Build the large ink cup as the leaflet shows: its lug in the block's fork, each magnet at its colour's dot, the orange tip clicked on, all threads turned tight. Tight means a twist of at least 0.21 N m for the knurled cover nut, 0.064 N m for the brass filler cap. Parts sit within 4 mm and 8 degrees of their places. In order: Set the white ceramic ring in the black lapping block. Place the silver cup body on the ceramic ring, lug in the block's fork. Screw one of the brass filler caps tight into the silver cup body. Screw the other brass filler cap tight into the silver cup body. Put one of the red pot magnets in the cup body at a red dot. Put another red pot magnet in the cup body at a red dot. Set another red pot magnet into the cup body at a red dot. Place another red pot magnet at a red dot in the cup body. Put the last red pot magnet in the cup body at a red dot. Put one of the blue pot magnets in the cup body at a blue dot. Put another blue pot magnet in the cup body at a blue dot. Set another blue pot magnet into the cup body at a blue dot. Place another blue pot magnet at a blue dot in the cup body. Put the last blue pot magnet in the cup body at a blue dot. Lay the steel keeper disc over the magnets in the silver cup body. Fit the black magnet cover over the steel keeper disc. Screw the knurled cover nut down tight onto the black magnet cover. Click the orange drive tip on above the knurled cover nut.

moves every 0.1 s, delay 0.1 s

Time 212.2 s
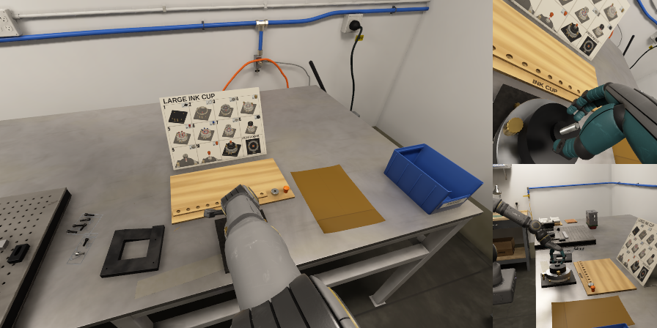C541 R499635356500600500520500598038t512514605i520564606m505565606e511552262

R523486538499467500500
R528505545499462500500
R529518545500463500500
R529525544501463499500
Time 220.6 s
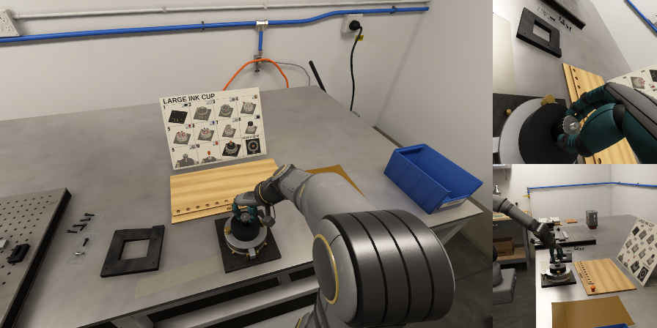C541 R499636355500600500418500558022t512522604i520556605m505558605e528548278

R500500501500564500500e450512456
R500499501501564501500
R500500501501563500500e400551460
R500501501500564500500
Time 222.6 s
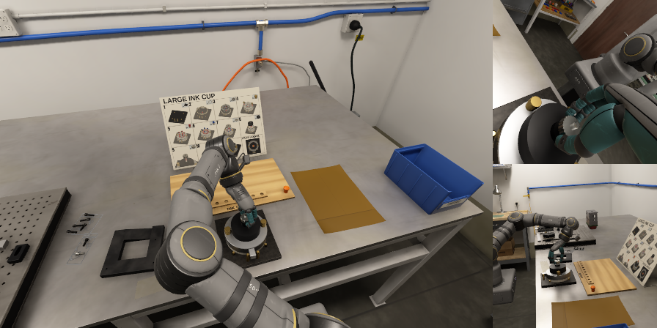C541 R500637355501600499554499416026t513520604i520558605m505559605e478585298

R500499501t500496500i500505500m500504500
Rt500495500i500505500
Rt500496500
R501499500501498501500t500498500m500501500
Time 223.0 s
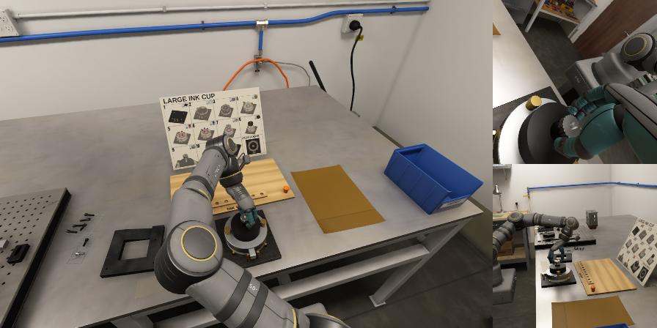C541 R499637355501600499554499416033t513517604i520562605m505563605e478585298

R501499500501481501500
R500500500500460500500
R500500500500443500500e494483457
R500499500500435500500
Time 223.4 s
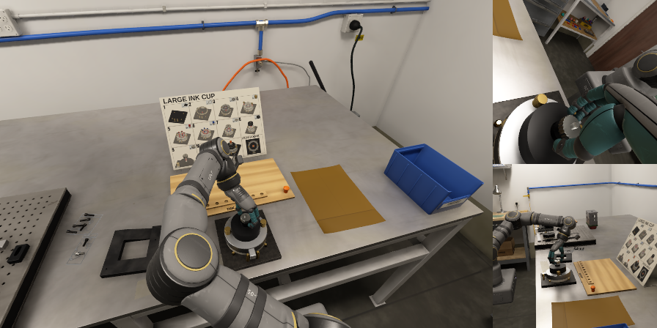C541 R499637355500600500575500434036t513515604i520563605m505564605e476584294

R500499500500433500500
R500499500500432499500
R500499500501432499500
R501500500501432499500
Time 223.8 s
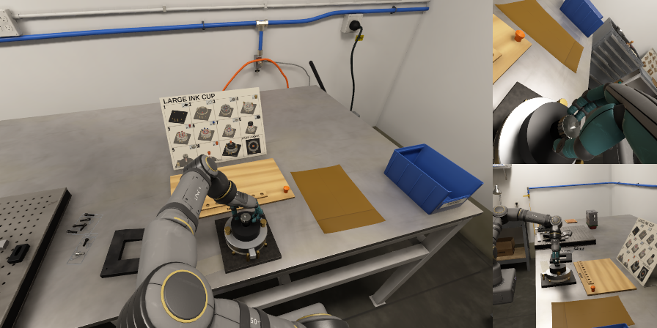C541 R499636355499600500600501509036t513515604i520563605m505564605e477575276

R501500500501432499500
R501500500500433499500
R501500500500433500500
R501500500500433500500
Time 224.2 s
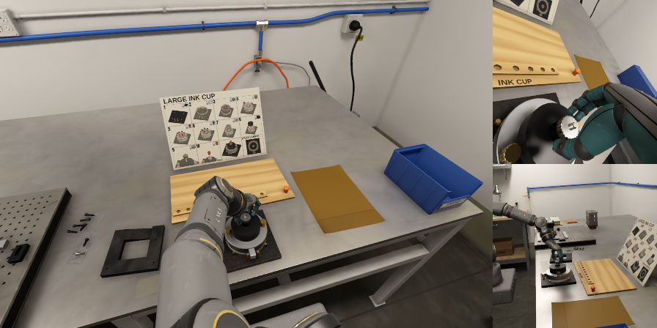C541 R499636355500600500561500579036t513515604i520563605m505564605e491562261

R501502500500440500500
R501503500500449500500e561479514
R501503500500456500500
R501502501500459500500e541492516
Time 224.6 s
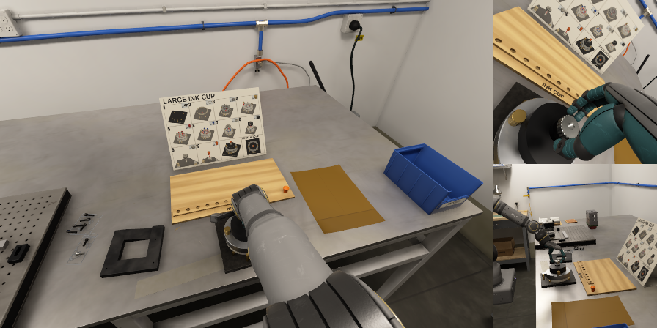C541 R499636355500600500495500600036t513515604i520563605m505564605e516550263

R502502501500459499500
R502501501500459500500
R502500501500455500500
R501499502501447501500
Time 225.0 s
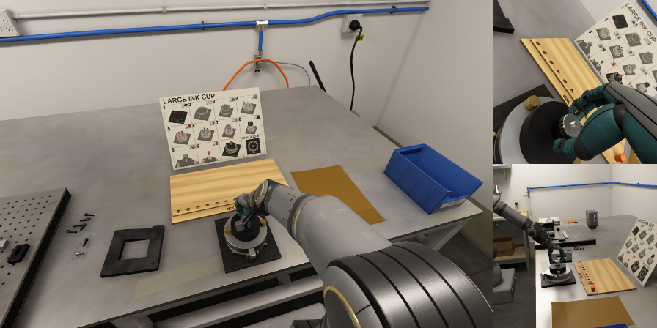C541 R499637355501600499448501585036t513515604i520563605m505564605e528548269

R501499503501439501500
R500499503501434501500
R501499502501432501500
R501500501500432501500
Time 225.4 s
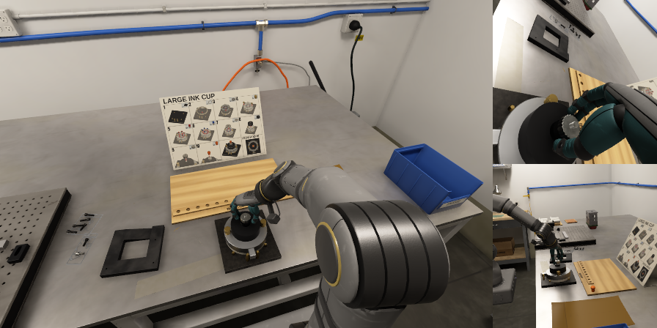C541 R499637355501600500404501529036t513515604i520563605m505564605e529549281

R502500501500433500500
R501500501500433500500
R501500501500433500500
R501500501499433500500
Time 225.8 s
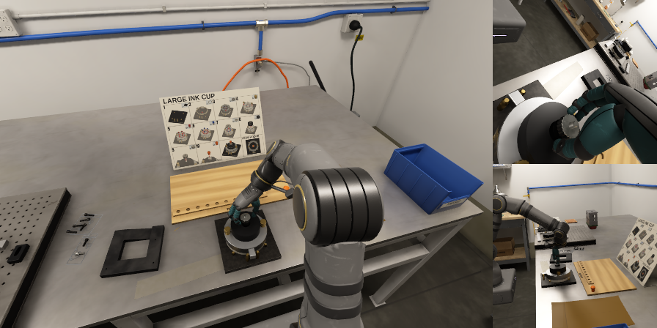C541 R499636355500600501414500450036t513515604i520563605m505564605e527554299

R501500501499442500500
R500500501499463500500
hold
hold
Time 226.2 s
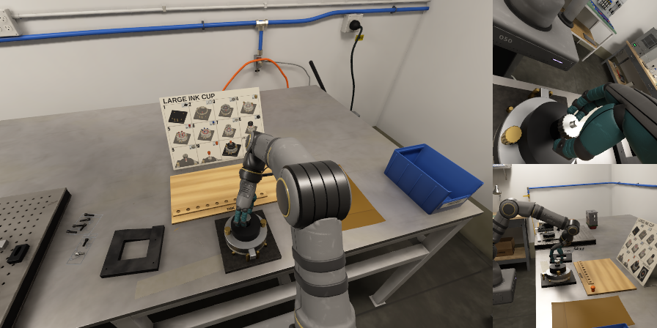C541 R499637355499600500459499409036t513515604i520563605m505564605e523561310

Rt500505500i500496500m500496500
Rt500510500i500490500m500490500
Rt500504500i500499500m500499500
Rt500510498i499497499m500496498
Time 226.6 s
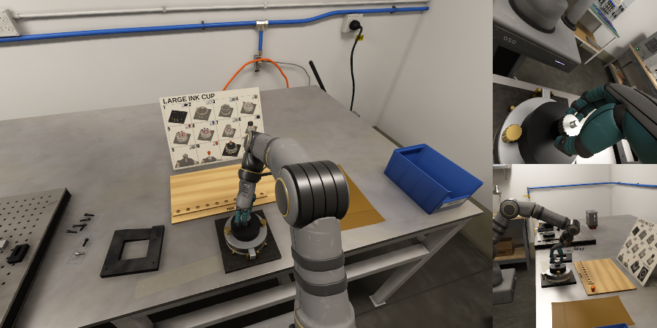C541 R499637355500600499460499408026t513520604i520558605m505559606e523561310

Rt501515496i499494498m500493497
Rt501518495i499491498m500491497
Rt501518495i499490498m499490497
Rm499490497
Rt501518494
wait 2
R501499500501522500500
R501499500501545500500
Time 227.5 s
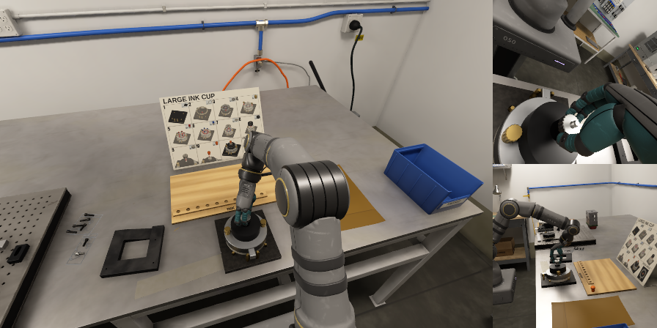C541 R499637355500600500460499408022t513523604i520558605m505558605e523561310

R501499500500561500500
R501499500500566500500
R501499500500567500500
R501499500500567500500
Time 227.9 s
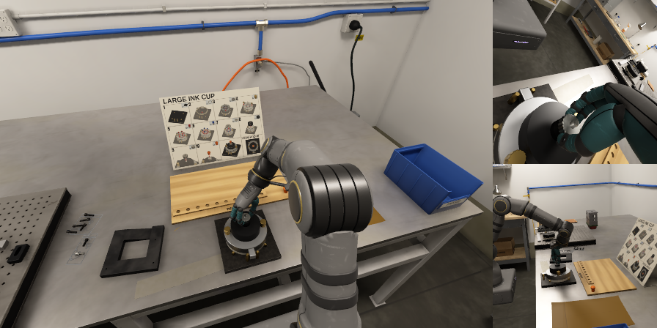C541 R499637355500600500414500449022t512523604i520558605m505558605e527555302

R501499500500567501500
R501499500500567501500
R501500500500567500500
R501500499500565500500
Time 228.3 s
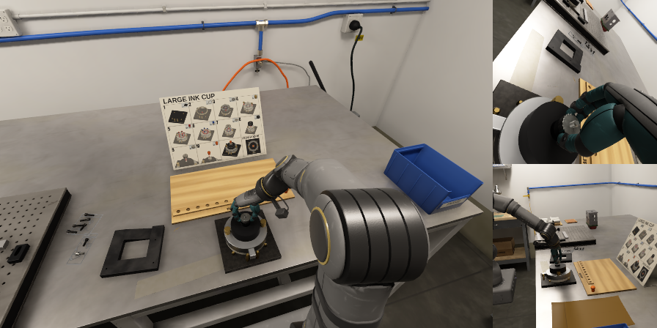C541 R499637355500600500404500528022t512523604i520557605m505558605e529549284

R501500500500557500500
R501499500500549500500e490500470
R501499500501543500500
R500499500501541500500
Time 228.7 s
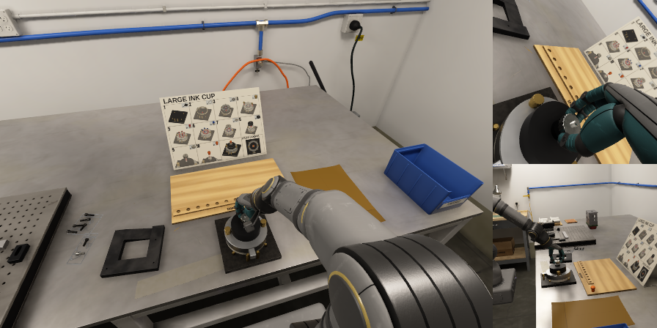C541 R499637355500600499441501581022t512524604i520558605m505558605e529548270

R500499501501541500500
R500499501500542500500
R500498501499548499500
R500499501499557499500e416538482
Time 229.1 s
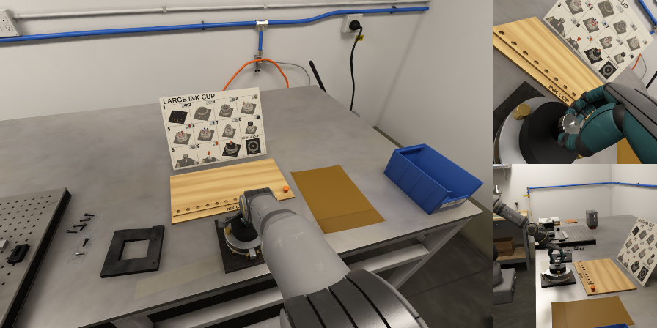C541 R499637355499600500494499600022t512523604i520558605m505558605e516550262

R500500501499564499500
R500501501500567500500t503517495i498489497
R500501501500567500500
R500500501500567500500
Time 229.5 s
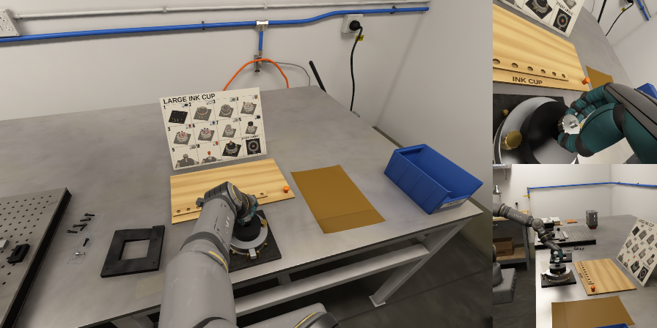C541 R499637355500600500562500579022t512523604i520558605m505558605e488565258

R500500501500567500500
R500500501500567500500
R500500501499566500500
R500500501499566500500
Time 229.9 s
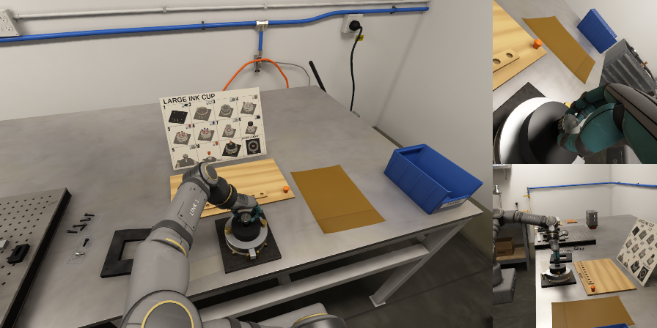C541 R499637355500600501600500509022t512523604i520558605m505558605e474580272

R501501501499567501500e508512559
R501501501500567501500i498490497e520496556
R501500501499553501500t501508498i499495499m500496499e523488541
R500499501499531501500t499500500i500501500m500501500
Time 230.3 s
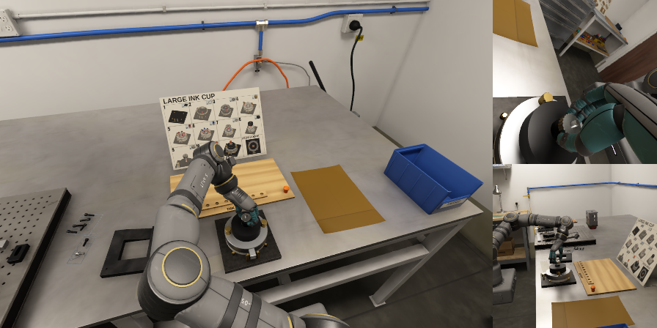C541 R499637355500600501575500434022t513523604i520558605m505558605e475586293

Rt500499500m500501500
Rt500499500i500502500m500501500
Rt500498500i500502500m500502500
Rt500497500i500503500m500503500
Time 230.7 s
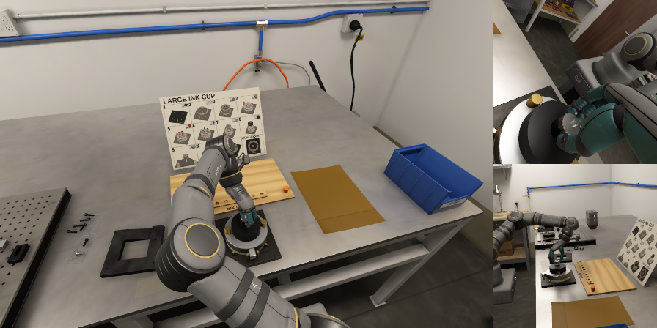C541 R499637356500600500554500416026t512521604i520561605m504560605e479583299

Rt500494500i500504500m500504500
Rm501502500
Ri500501500
hold
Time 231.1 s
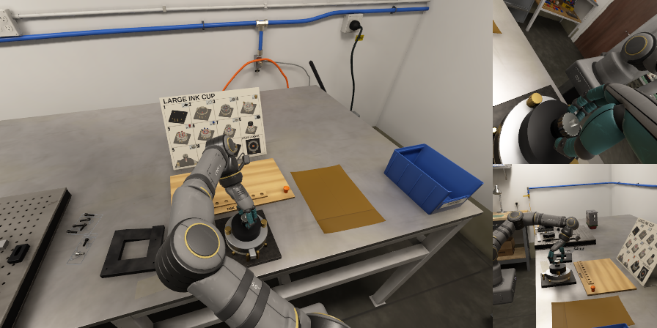C541 R499637356500600500554500416036t512516604i520565605m505564605e479583299

R502500500
hold
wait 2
R501499500500477500500
R501499499501455500500e493487467
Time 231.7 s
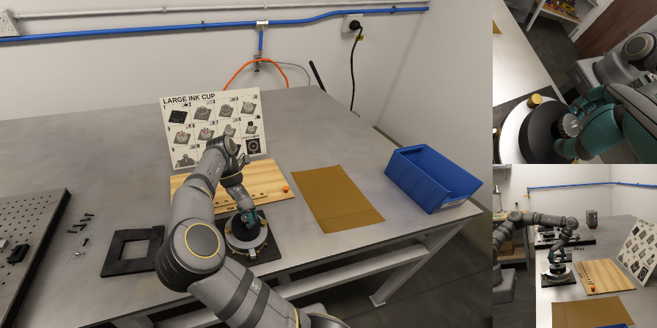C541 R499637355500600500554500416036t512516604i520564605m505564605e479583298

R500499498501438500500
R500499498500434499500
R501499498500432499500e508473444
R501500499500432499500
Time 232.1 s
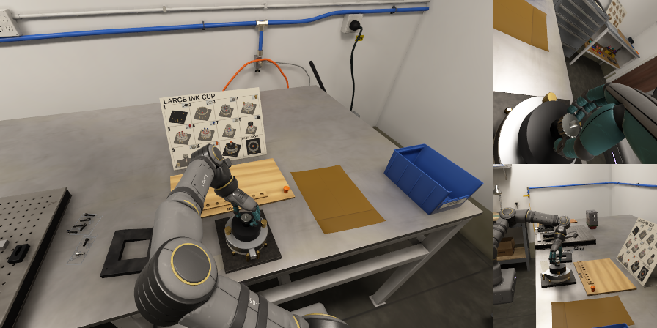C541 R499637355499600500593501463036t512516604i520564605m505564605e477578285

R502500499500432499500
R502500499501432499500
R502499499501432500500
R502500499500433500500
